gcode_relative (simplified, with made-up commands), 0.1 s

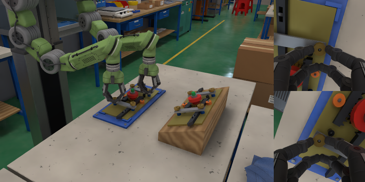R 479 -100 56, 0 0 -100, 86 51 0, 17, tips 17 -16 146, 18 17 146, -18 5 142, -18 -5 141. L 574 57 56, 0 0 -100, 99 15 0, 17, tips 20 17 146, 18 -17 146, -18 -5 142, -18 5 142. Base. Camera 1057 -898 598, -44 77 -45, 87 50 0

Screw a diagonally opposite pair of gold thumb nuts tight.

T1 G91 G1 X-1.9 Y-1.2 Z-0.2 A0.1 B0.1 C-7.4 S2.7
T2 G91 G1 X-1.8 Y0.3 Z0.2 A0.0 B0.0 C-7.5 S2.8
